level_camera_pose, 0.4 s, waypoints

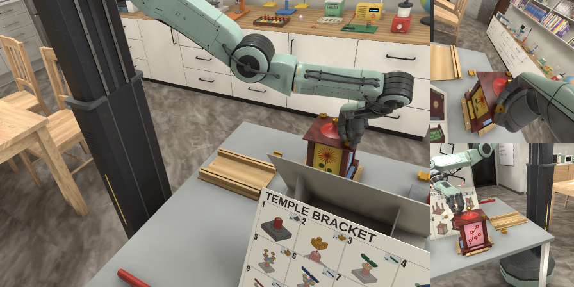R 344 624 795, 0 100 0, -12 0 99, 17, tips 19 38 148, 30 75 150, 8 74 149, -13 51 67. Base. Camera 824, -7 60 80, 99 11 0
R586656449500600500488500599017t500500500i500500500m500500500r500500500 B500500500

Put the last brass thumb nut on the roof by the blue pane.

R586656449500600500492500600002t500513497i499492498m500494498r500499500
